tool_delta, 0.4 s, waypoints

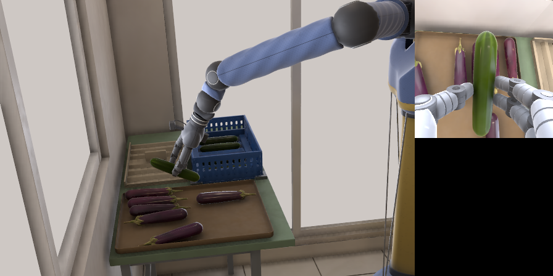R -154 731 1540, -47 88 10, -1 -11 99, 29, tips 0 -26 177, 15 25 178, -15 25 178. Base. Camera 1765, -3 38 92, 100 7 0

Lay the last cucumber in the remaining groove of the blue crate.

R455644468505523502485t500508498i500493498m500495498 B500500500
